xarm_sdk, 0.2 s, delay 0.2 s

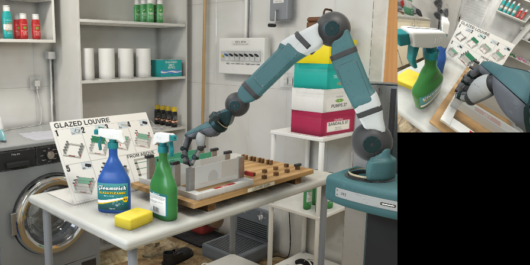R 345 -467 167, 36 -1 -93, 7 -100 4, 9, tips 15 35 124, 21 59 125, 4 59 125. Base. Camera 1395 667 520, -68 -71 -17, -72 69 1
arm.set_servo_cartesian([345.2, -467.0, 166.6, 177.6, -20.9, 4.8])
arm.set_gripper_position(77)
arm.move_thumb(15.4, 35.5, 123.7)
arm.move_index(20.8, 59.5, 125.2)
arm.move_middle(4.1, 58.7, 124.9)
base.move(0.0, 0.0, 0.0)

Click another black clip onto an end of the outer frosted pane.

arm.set_servo_cartesian([347.1, -467.5, 163.1, 177.6, -21.1, 4.5])
arm.set_gripper_position(0)
arm.move_thumb(17.4, 52.8, 117.3)
arm.move_index(20.3, 48.9, 121.6)
arm.move_middle(4.4, 52.1, 122.1)
base.move(0.1, 0.0, 0.0)
